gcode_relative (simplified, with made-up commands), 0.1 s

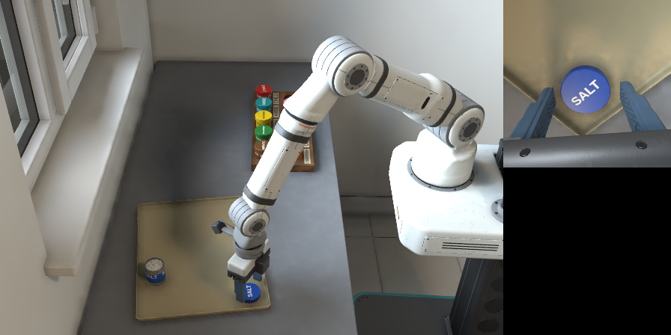R 521 283 31, 0 0 -100, -46 -89 0, 66. Base. Camera 449 1318 1196, 5 -79 -62, -100 -7 0

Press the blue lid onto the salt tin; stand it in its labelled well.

G91 G1 X-0.6 Y0.4 Z-3.7 A0.0 B0.0 C0.0 S26.0
